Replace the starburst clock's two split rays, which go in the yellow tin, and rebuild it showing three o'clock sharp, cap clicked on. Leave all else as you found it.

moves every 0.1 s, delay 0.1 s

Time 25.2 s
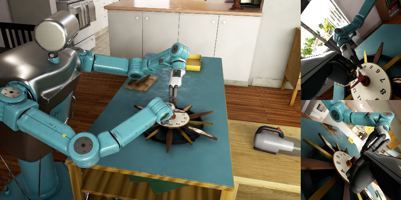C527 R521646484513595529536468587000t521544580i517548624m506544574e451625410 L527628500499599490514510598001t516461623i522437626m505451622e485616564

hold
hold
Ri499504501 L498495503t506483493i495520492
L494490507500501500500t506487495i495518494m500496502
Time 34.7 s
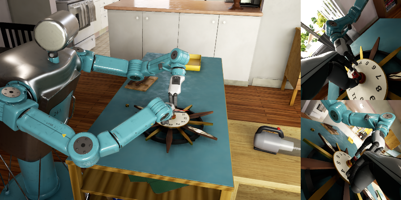C527 R521646484513595529536468587000t521544580i517548625m506544574e451625410 L527635499500600500514500599017t515475624i516431626m507456574e485617562

L502507500i500506500
hold
Lt500496500i500504500
Lt500497500i500505500
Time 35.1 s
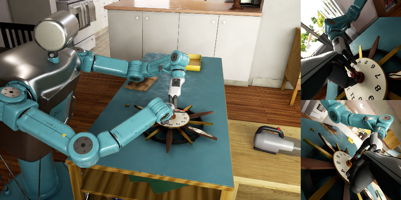C527 R521646484513595529536468587000t521544580i517548625m506544574e451625410 L527637499500600500514500599009t515471624i515437626m507456574e484619562

Lt500496500i500501500
Lt500499500i500502500
Ri499506502 L501502501t501486495i502516494m500500498
Lt503474489i505528487m500500497
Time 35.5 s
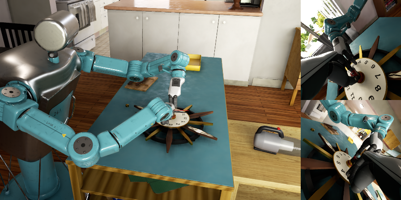C527 R521646484513595529536468587000t521544580i517548625m506544574e451625410 L527637499500600500514500599007t515469624i515437626m507456574e484619563

Lt504467485i507534482
Ri499505501 L501500500m500500497
Ri499504501 L501498500i506534482m500500497
Ri499506502 L502497500t505468485m500500497
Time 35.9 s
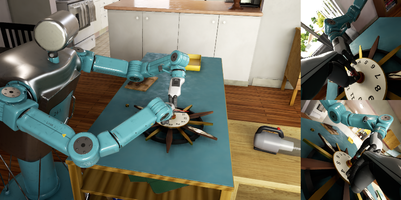C527 R521646484513595530536468587000t521544580i517548624m506544574e451625410 L527637499500600500514500599004t515467624i516440625m507456571e484619563

Ri498509503 L502496501m500500497
Ri498508502 L501495501
Ri499505501 L501494501m500500497
Ri499504501 L501494500
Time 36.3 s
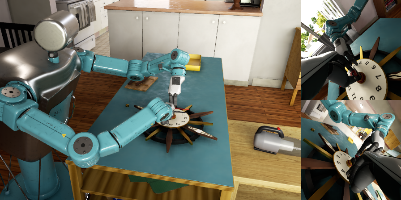C527 R521646484513595529536468587000t521544580i517549625m506544574e451625410 L527635499500600500514500599004t515467624i516440625m507456568e484618562

Ri499505501 L501494500m500500497
Ri499505501 L501495500
Ri499506502 L502495500m500500497
Ri499505501 L502495500
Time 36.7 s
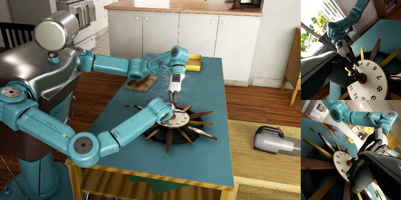C527 R521646485513595529536468587000t521544580i517548624m506544574e451625410 L527632500500600500514500599004t515467624i516440625m507456565e485616562

L501495500
hold
Ri499506502
hold
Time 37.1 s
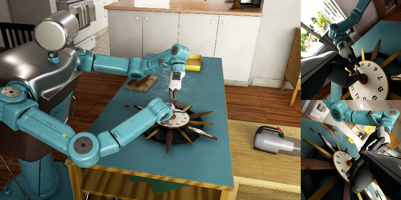C527 R521646485513595529536468587000t521544580i517548624m506544574e451625410 L527630500500600500514500599004t515467624i516440625m507456563e485614562

hold
Ri499504501 L501501500
L499496502t505474489i505527487m500499500
L496491507500499500500t504479492i504523491
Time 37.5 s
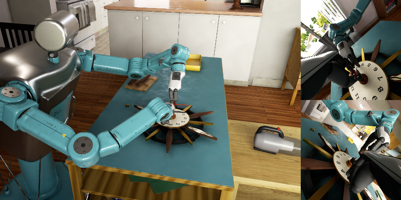C527 R521646484513595530536468587000t521544580i517549625m506544574e451625410 L527630499500600500514500599004t515467624i516440625m507456563e485614562

Ri499505501 L490490517t504482494i503519493
L482493526499499500500t503485495i503517494
Ri499506502 L475498534499498500500t502487496i502515495
Ri498508502 L471503540500498500500t501488496i502514495
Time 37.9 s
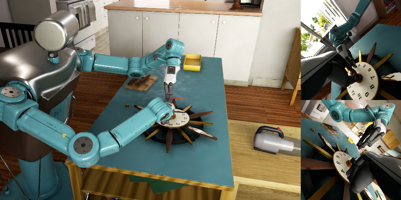C527 R521646485513595530536468587000t521544580i517550625m506544574e451625410 L521626508501600499512500599005t517467624i516439625m507455563e484616568

Ri499502501 L469507542500498501500t501489497i502513496e480514546
L469510543500498501500i502512496
L469514542500498501500t501490497
Ri500501500 L470517541500498501500
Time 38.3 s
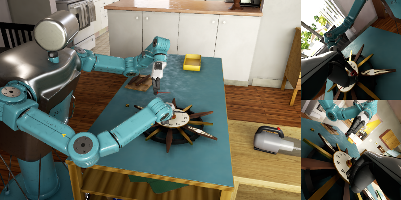C527 R521646485513595530536468587000t521544580i517549625m506544574e451625410 L507628525502600499509501600006t516468624i516439625m507455563e476623588

L471521540500498501500t501490497i502511496
L472525539500498501500
Ri499504501 L475530535
Ri499505501 L478534530500499501500i501510497
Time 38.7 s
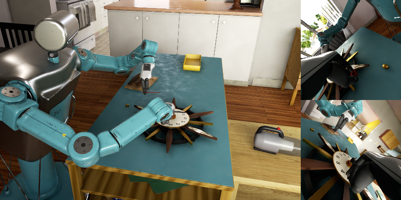C527 R521646485513595530536467587000t521544580i517549625m506544574e451625410 L495637542501600499506501600006t516469624i516440625m507455563e460627607

L484534522500499501500
Ri500499500 L490532514
L495527507
L499522503
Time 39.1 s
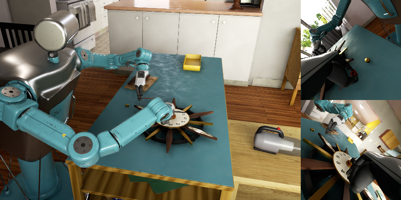C527 R521646485513595530536467587000t521544580i517550625m506544574e451625410 L489651550501600499505501600006t516468624i515439625m507455563e444626619

Ri499502500 L501516501
Ri500501500 L501512500
L501508500
Ri499504501
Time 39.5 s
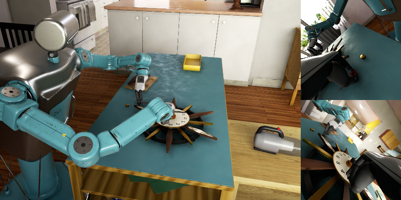C527 R521646485513595530536467587000t521544580i517550625m506544574e451625410 L488656551501600499505501600006t516469624i516439625m507455563e441628619

Ri500497499
Ri501496498
Ri501494498
Ri500499500 L501501500t500491497
Ri501493497
Ri501496499
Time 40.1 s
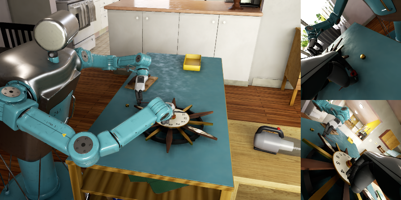C527 R521646485513595530536467587000t521544580i517549624m506544574e451625410 L488656551501600499505501600006t516469624i516439625m507455563e441628619

Ri501495498
Ri502490496 Lt500494499i501506499
Ri501492496 Lt500499500i500501500
Lt500501500i500499500
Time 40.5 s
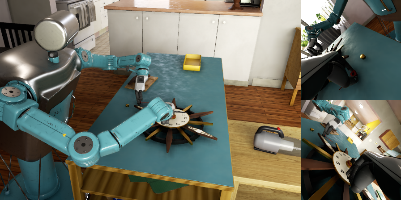C527 R521646485514595530536467587000t521544580i517548624m506544574e451625410 L488656551501600499505501600007t516469624i516439625m507455563e441628619

Ri502491496 Lt501501500i500498500
Ri501492497 Lt501502500i500497500
Ri502487495 Lt500502500
Ri502489495 Lt500504500i500495500
